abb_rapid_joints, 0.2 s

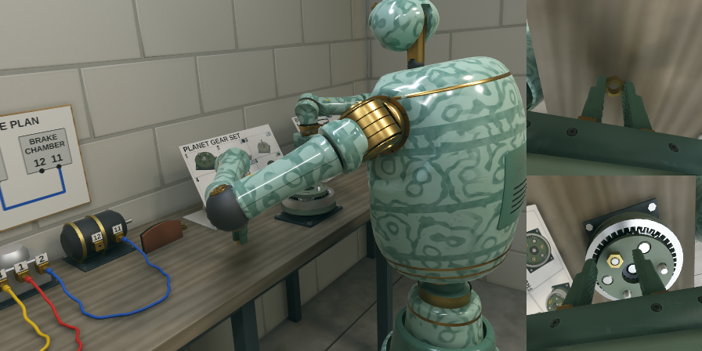R joints 88 35 -79 95 -138 117 114, 513 -164 146, -1 -1 -100, -100 7 0, 46. L joints 62 50 -62 108 105 -115 -7, 464 252 63, 2 -1 -100, 99 -12 2, 22. Torso joints 302. Base. Camera -351 1011 557, 65 -70 -28, -75 -66 -9
T_ROB_R: MoveAbsJ [87.6,34.7,-79.5,95.3,-138.1,117.4,114.0], vmax, fine, tool0;
T_ROB_R: g_MoveTo 45.5;
T_ROB_L: MoveAbsJ [61.6,49.5,-62.4,107.8,105.1,-115.1,-7.1], vmax, fine, tool0;
T_ROB_L: g_MoveTo 21.6;
Set_torso [302.3];
Set_base [0.0,0.0,0.0];

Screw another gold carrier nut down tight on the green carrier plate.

T_ROB_L: MoveAbsJ [66.6,45.5,-67.5,112.0,108.6,-117.9,13.4], vmax, fine, tool0;
T_ROB_L: g_MoveTo 0.0;
Set_base [0.0,-0.1,0.0];
